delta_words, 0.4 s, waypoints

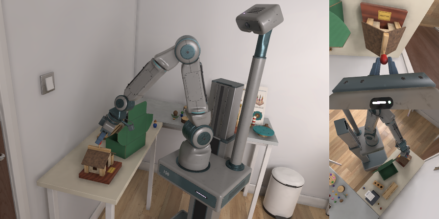R -251 585 1031, -50 86 0, -1 0 -100, 21. Base. Camera 758, 3 37 93, 100 -9 0

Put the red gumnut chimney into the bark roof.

R down 11 close 21 B500500500
